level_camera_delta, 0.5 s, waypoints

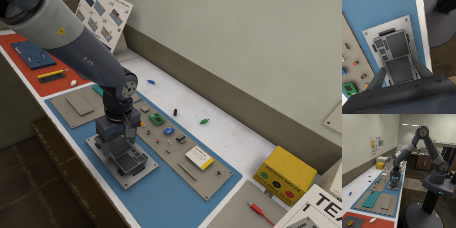R -84 489 395, 0 100 -1, -71 -1 -70, 77. Base. Camera 522, 9 65 75, 99 -14 0

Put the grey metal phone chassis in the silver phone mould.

R502508501500500499495 B500500500
